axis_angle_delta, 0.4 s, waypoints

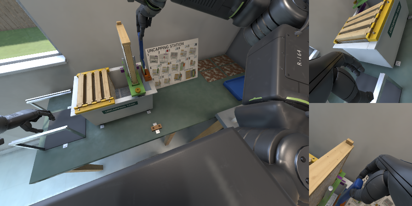R 580 -121 439, 4 21 -98, 100 0 4, 11, tips 14 22 105, 14 54 106, 6 38 53, -8 36 47, -18 35 43. L 424 362 227, 0 0 -100, -82 57 0, 42, tips 13 -12 104, 20 -67 106, 5 -67 105, -8 -33 56, -18 -33 50. Base. Head -19 57. Camera 119 -22 646, 51 -18 -84, -33 -94 0

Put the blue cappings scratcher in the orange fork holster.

right position: -0.6 -0.1 -0.4; rotation: -0.15 -0.99 0.06 2.4; gripper: 0.0; thumb: 0.2 1.5 -0.4; index: 0.2 -1.6 -0.5; middle: 0.0 0.0 0.0; ring: 0.0 0.0 0.0; little: 0.0 0.0 0.0
left position: 0.0 0.0 0.0; gripper: 4.2; thumb: 0.0 0.0 0.0; index: 0.0 0.0 0.0; middle: 0.0 -0.1 0.0; little: 0.0 0.0 0.0
base: 0.0 0.0 0.0
head: 0.1 0.0
